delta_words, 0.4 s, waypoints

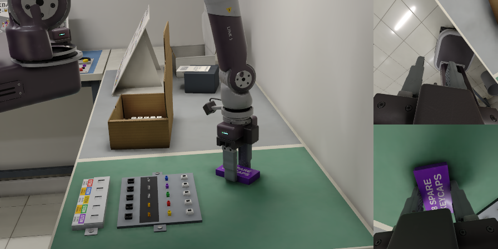R 96 498 1017, 0 100 0, -62 0 -78, 47. L -387 340 1400, 0 100 0, 67 0 -74, 39. Base. Camera 513, -1 35 94, 100 4 0

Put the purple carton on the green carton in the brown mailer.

R up 30 tipaway 0 close 2 L right 0 B500500500
